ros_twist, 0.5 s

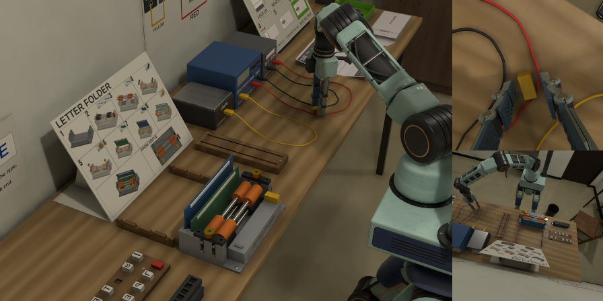R 458 -486 30, 1 0 -100, -68 73 -1, 38. Base. Camera -127 1247 1150, 38 -72 -58, -88 -47 0

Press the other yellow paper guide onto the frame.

twist: {linear: {x: 0.000, y: 0.000, z: -0.008}, angular: {x: 0.00, y: 0.00, z: 0.00}}
gripper: {position: 0.000}
cmd_vel: {linear: {x: 0.000, y: 0.000}, angular: {z: 0.000}}
